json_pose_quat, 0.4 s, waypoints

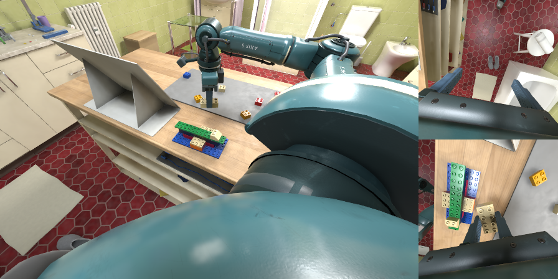R 401 -413 117, 0 0 -100, 70 -72 0, 31. L 611 238 317, 0 0 -100, -25 97 0, 110. Base. Head -48 49. Camera 81 -58 462, 44 -48 -76, -74 -67 0
{"right": {"position": [0.401, -0.413, 0.117], "rotation": [0.001, 0.927, 0.375, 0.001], "gripper": 0.031}, "left": {"position": [0.611, 0.238, 0.317], "rotation": [0.002, -0.128, 0.992, 0.000], "gripper": 0.110}, "base": [0.000, 0.000, 0.000], "head": [-0.838, 0.862]}

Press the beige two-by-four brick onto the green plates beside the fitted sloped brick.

{"right": {"position": [0.376, -0.355, 0.114], "rotation": [0.000, 0.974, 0.227, 0.001], "gripper": 0.000}, "left": {"position": [0.611, 0.239, 0.317]}}
